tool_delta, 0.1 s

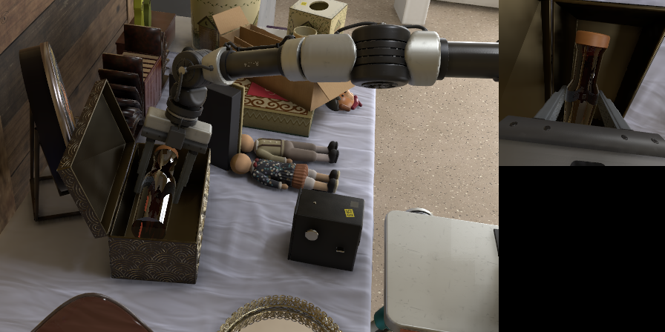R -126 887 1110, -26 95 -18, 97 26 -3, 68. Camera 988, 4 59 81, 100 -7 0

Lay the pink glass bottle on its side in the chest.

R509513548501499501490
